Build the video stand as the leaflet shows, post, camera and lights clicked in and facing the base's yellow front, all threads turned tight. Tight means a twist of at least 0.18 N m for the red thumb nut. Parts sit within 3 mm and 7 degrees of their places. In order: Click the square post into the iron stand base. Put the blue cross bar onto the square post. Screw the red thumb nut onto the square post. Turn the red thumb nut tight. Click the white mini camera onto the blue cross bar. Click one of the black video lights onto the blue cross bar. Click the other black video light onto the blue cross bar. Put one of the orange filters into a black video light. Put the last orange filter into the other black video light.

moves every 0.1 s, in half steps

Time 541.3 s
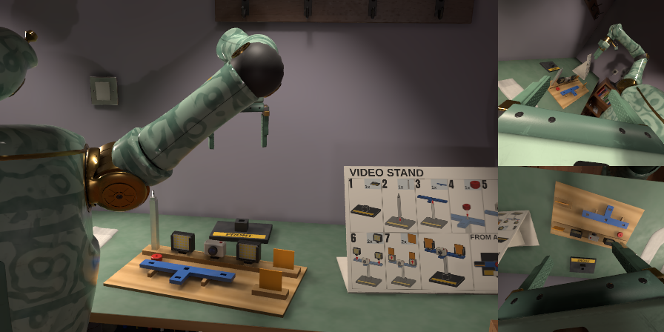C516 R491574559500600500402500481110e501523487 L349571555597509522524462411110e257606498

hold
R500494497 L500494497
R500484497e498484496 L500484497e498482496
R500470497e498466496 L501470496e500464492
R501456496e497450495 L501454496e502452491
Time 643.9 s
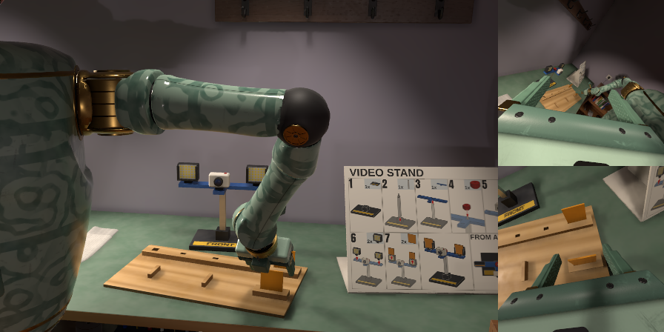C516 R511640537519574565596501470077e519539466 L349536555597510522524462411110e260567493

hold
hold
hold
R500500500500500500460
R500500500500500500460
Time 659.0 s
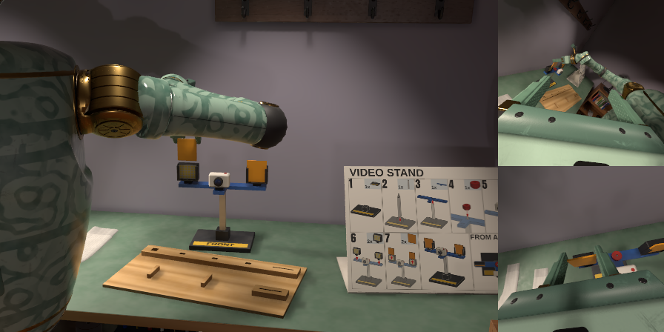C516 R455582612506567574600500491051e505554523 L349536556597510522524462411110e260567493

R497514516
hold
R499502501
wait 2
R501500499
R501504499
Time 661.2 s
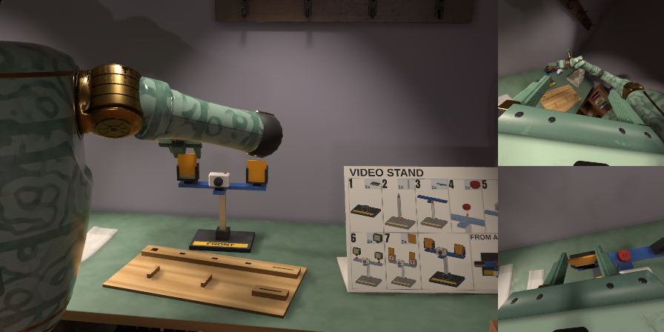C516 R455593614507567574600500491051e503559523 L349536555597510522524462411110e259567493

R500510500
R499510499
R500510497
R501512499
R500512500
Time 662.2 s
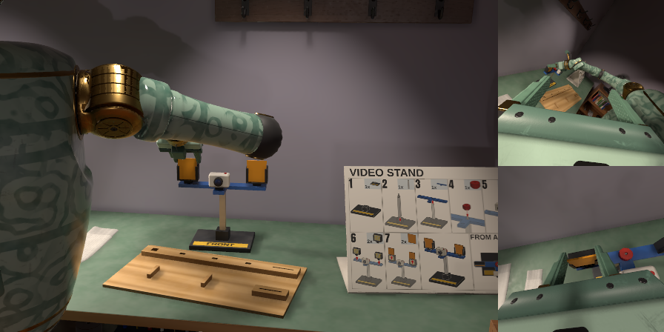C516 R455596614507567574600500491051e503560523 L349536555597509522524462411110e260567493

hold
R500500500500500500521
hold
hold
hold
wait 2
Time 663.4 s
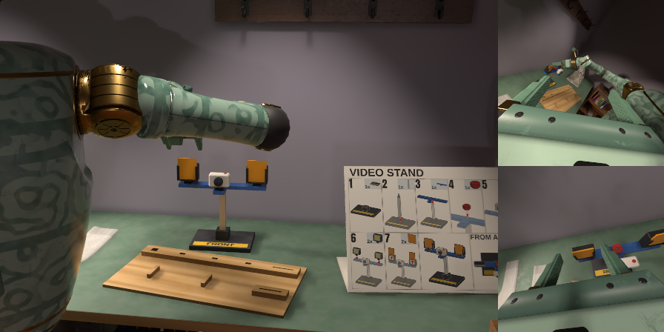C516 R454583605506566575600500491072e507554520 L349535555597509521523462411110e260567493

R495434445
R496444448
R496452453
R498460460
R498468469
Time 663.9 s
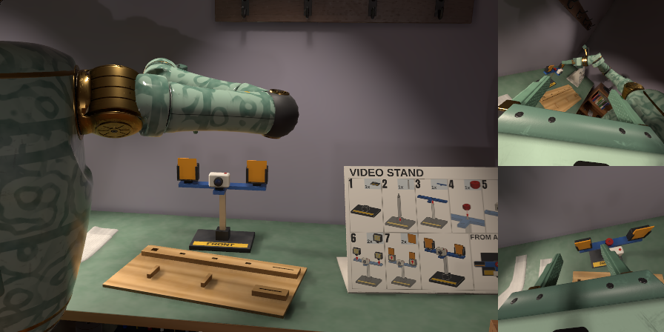C516 R453570592507566575600500491072e511547516 L349536555597509521523462411110e260567493

R499482483
hold
hold
hold
hold
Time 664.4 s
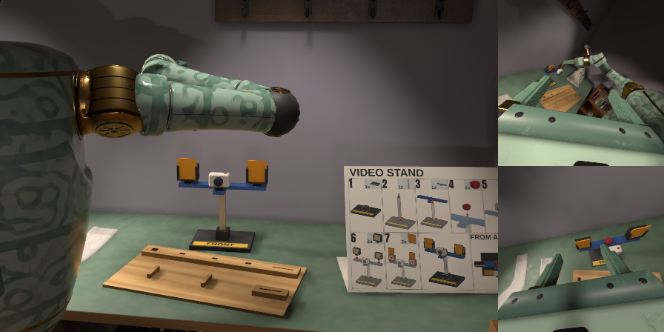C516 R453569591507567574600500491072e511546516 L349536555597509522524462411110e260567493

hold
hold
hold
hold
hold
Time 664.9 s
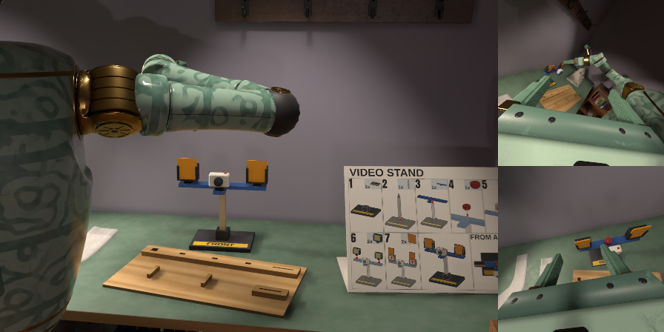C516 R453569591507567574600500491072e511546516 L349536555597510522524462411110e260567493

done
